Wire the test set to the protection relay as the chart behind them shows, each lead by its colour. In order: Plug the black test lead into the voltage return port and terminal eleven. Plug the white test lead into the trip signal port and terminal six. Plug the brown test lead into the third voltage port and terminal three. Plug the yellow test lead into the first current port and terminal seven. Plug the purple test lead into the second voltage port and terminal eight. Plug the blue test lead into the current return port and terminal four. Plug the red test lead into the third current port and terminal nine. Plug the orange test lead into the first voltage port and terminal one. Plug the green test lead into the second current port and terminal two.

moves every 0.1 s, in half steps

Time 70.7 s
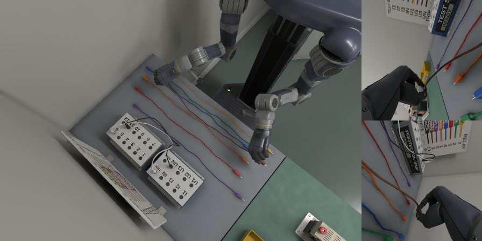C570 R460743388443574535434485427001t515535623i516557624m507546562r490543555l478542550e544757434 L569743294534572440563530571000t514463624i516442626m507456563r490459557l478459551e624757374

R488442462476502496500e487484419 L457444503491496536500t504483494m500499499r499498499
R487446458476502494500e486478415 L453448502495496535500i503516494
R484452455473502491500t502514495m500500501r500500501l501500500 L449452501499494535500e436496502
R482456453472504489500 L446458500501492537500e433492505
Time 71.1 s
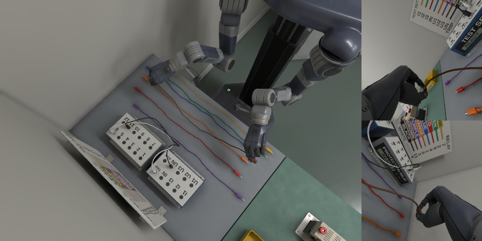C570 R457731378448583521431474432001t515535624i516557625m507546562r490543555l478542551e540752416 L558731294516576437550549572000t515464624i516442626m507455563r490457556l478458551e612757374

R479462452474504486500 L444462500503492534500e433488503
R478466448473504484500 L442466499505494534500
R477468444473504482500 L439468495509494535500
R475470443473504482500 L436472494513492534500
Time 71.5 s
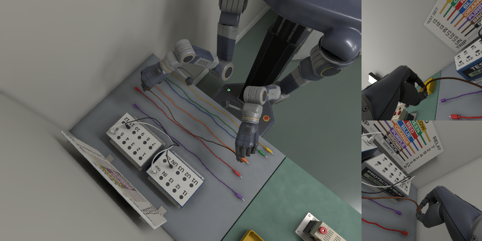C570 R452724366460591505426470440001t515536623i516557625m507545563r490543556l478542551e535744400 L543724293498581442531556577000t515464624i516442626m507455563r490457556l478458551e597753374

R472474439472504480500 L436476492515492533500
R469478438474502478500 L433478491516494531500t503481493i502518493
R469482436473502476500t502514495i502485494 L433482489520496530500t503483494i502516494
R466484434474502474500t502518494i503482492 L432486487522498529500t503481493i503518493
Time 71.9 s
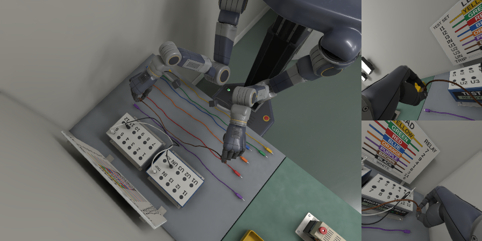C570 R446719351476596486419473448001t515536623i516557625m507545563r490543556l478542551e528733389 L527719291481586453514550585000t515464624i516442626m507455563r490457556l478458551e581746373

R464488435474500474500t503521492i504479490 L434488484524498527500t504478491i504521491
R465492437474500474500t504524490i505476488e471446468 L436492484524500527500t504474489i504524489
R465498439474500474500t504528487i505473486 L440496483524500527500t504476490i504523490
R466500441474500474500t505531485i506471484 L443498480526500526500t504475489i504524489
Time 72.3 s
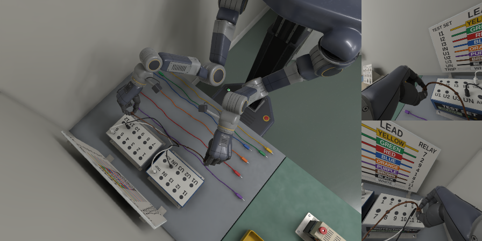C570 R438718335497595468414481452000t515536623i516556624m507545563r490543556l478542551e521720382 L512718287463588469504535593000t515463624i518442626m507455563r490457556l478458551e570737371

R465502445476502473500 L447500479526500526500t505472487i503528486
R465504447476502473500 L451504480524500527500t505476490i502525489
R468508450475500476500 L458506480524500529500t506472488i505528487
R470510458475500476500 L461508479524500527500t505475490i504524489
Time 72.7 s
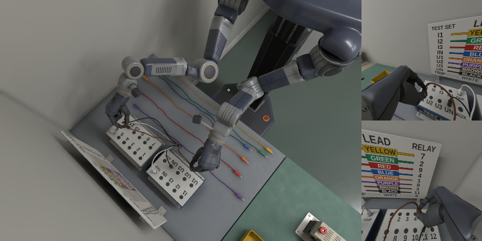C570 R431719322516586452411491455000t515536623i516556624m507546563r490543556l478542551e512711380 L499719283446583485499517599000t515463624i517442626m507455563r490457556l478458551e563731367

R473512468477500477500 L470508481523500523500t505477491i503523490e480476489
R477512475480502480500 L479508485520500522500t504484494i502516494r500499499
R482510480486502485500 L486506487513500517500
R490506486492500492500 L493506489507500511500t504484494
